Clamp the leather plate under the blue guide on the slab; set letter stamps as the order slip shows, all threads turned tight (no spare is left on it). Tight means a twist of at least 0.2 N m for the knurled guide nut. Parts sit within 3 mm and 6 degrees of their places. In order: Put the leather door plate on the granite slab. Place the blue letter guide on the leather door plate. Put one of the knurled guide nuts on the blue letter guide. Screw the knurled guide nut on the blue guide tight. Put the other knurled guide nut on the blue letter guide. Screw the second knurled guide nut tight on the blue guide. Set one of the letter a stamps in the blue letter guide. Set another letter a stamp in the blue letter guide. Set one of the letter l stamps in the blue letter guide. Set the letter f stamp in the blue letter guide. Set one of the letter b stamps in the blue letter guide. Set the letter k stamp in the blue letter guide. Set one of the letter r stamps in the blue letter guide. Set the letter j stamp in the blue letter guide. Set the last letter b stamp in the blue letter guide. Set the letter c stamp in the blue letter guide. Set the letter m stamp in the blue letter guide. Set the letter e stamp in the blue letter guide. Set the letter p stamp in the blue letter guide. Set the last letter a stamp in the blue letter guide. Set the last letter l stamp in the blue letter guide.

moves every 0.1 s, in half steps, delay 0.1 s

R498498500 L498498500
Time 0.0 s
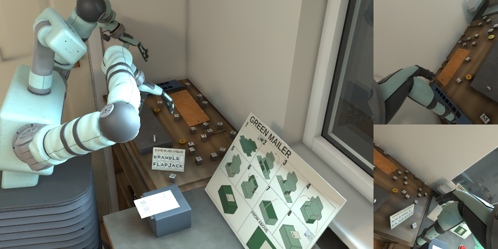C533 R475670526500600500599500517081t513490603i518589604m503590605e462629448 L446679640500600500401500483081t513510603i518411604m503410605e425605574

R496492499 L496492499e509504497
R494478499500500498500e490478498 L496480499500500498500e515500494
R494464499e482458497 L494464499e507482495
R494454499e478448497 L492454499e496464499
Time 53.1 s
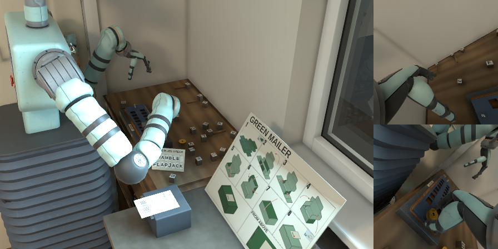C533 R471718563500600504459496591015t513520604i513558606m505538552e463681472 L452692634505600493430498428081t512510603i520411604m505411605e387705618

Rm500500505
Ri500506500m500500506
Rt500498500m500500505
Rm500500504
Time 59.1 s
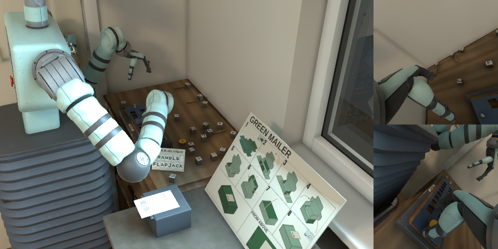C533 R465718567500600500460500591035t510505604i513568606m505537563e464683476 L452692634505600493430498428081t512510603i520411604m505411605e387705618

R514496537t501507500
R529496525t497507500
R539498508t493506500
R538498488t491501500
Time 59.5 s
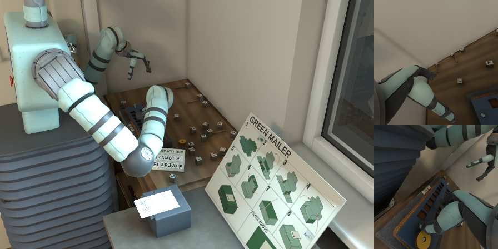C533 R466717574499600500460500592027t521513604i513568606m505537563e467683483 L452692634505600493430498428081t512510603i520411604m505411605e387705618

R529500468t491496500e494494477
R508500459t493492500
R486498459t497490501
R482498473t501492501
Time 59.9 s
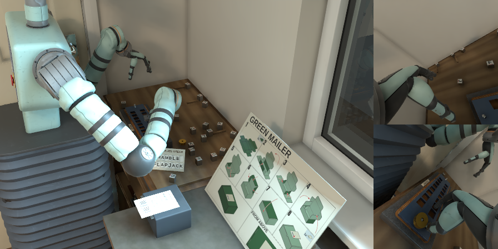C533 R472718569499600500460500591024t508516604i513568606m505537563e466682479 L452692634505600493430498428081t512510603i520411604m505411605e387705618

R490498488t504495501
Rt504500500
Rt503502500
Rt502503500
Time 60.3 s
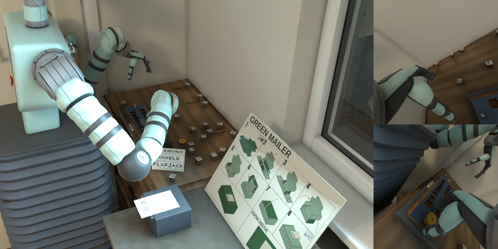C533 R470718565500600500460500591031t510508605i513568606m505537563e465681475 L452692634505600493430498428081t512510603i520411604m505411605e387705618

hold
Rt501501500
hold
hold
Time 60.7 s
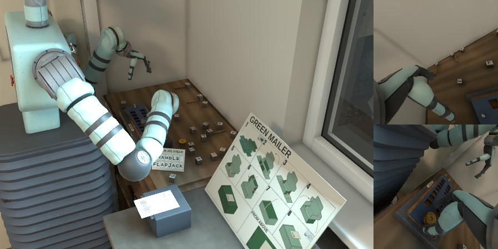C533 R470718565500600500460500591029t512510605i513568606m505537563e465681475 L452692634505600493430498428081t512510603i520411604m505411605e387705618

hold
R498496502
R497498504
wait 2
R479498503t500502500
